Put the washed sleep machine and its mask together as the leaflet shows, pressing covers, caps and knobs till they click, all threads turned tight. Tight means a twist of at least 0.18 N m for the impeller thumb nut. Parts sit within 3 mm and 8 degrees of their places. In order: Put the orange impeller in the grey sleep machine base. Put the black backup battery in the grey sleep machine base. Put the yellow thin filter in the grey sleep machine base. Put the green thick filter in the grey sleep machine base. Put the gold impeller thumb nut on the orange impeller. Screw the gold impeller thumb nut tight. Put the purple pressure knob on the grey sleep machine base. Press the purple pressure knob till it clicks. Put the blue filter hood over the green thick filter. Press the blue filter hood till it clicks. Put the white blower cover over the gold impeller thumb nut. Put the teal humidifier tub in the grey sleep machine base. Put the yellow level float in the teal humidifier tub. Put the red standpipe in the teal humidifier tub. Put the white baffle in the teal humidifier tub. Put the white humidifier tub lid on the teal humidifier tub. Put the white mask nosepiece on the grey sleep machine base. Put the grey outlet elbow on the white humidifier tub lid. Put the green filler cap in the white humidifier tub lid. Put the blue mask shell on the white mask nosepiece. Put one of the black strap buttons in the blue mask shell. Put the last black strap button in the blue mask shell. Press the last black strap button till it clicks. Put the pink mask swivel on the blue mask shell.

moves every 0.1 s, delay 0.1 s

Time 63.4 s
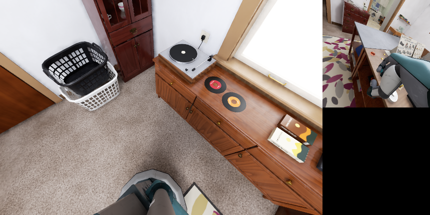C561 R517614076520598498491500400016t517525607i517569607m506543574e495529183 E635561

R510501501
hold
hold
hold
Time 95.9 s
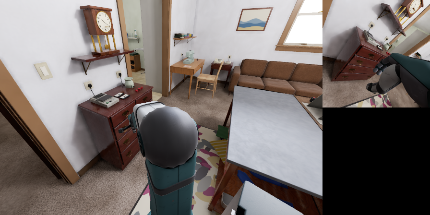C532 R458627397491597521465477591038t515520625i521573625m504574625e506538289 E451533

B558496429
B562496426
B565495423
B567495419
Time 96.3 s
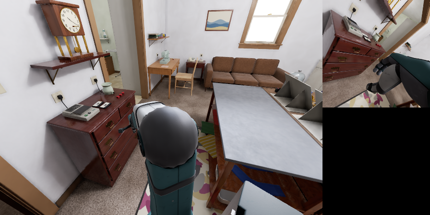C532 R458627397491597521465477591038t515520625i521573625m504574625e506538289 E451533

B568495419
B568494418
B568494416
B568494419
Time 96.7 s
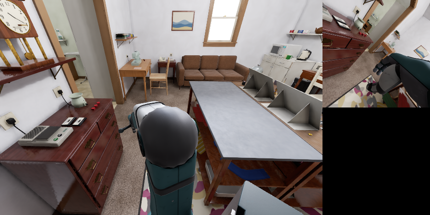C532 R458628397491597521465477591038t515520625i521573625m504574625e506538289 E451533

B567494420
B566495422
B563495425
B560495427
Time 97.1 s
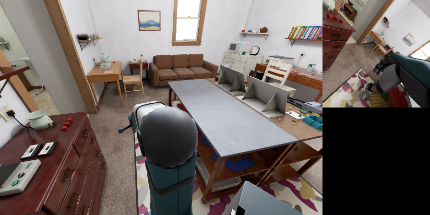C532 R458628397491597521465477591038t515520625i521573625m504574625e506538289 E451533

B557495431
B553496439
B548497444
B544497449
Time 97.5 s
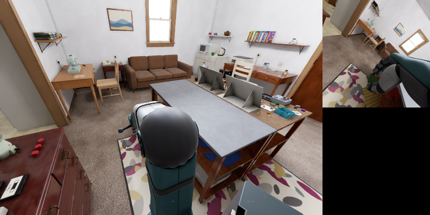C532 R462627398494597522465478591038t515520625i521573625m504574625e516537292 E451533

B539497454
B533498462
R517501506 B527498471
B522499479
